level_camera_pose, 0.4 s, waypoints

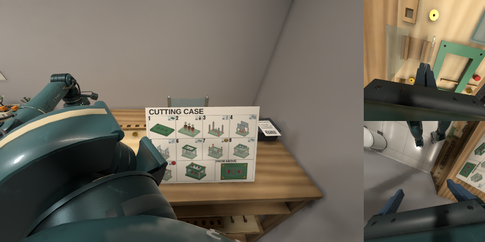R 315 156 -4, 0 100 0, -61 0 80, 110. L -465 425 522, 0 100 1, 3 1 -100, 2. Base. Head 53 38. Camera 539, 0 62 78, 100 0 0
R579539249500600500439500580110 L384606381500600501503501400002 B500500500 E500500

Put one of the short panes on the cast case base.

L386592381500600501506501400000
